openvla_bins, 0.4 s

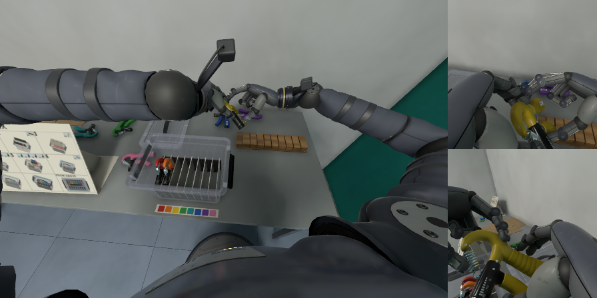R 35 -123 478, -77 59 22, -58 -80 13, 62, tips 15 8 124, 23 84 126, 6 86 126, -10 43 57, -22 41 51. L 7 -118 426, 58 25 78, 37 77 -53, 51, tips 15 -13 124, 25 -77 126, 5 -80 126, -10 -41 57, -22 -41 52. Base. Camera 621, 0 -59 -81

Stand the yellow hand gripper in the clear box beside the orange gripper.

130 127 127 128 128 128 171 128 128 128 128 128 128 129 128 128 128 126 132 128 128 131 126 128 127 127 128 130 94 128 128 128 128 128 128 128 128 128 128 127 127 128 127 127 128 128 128
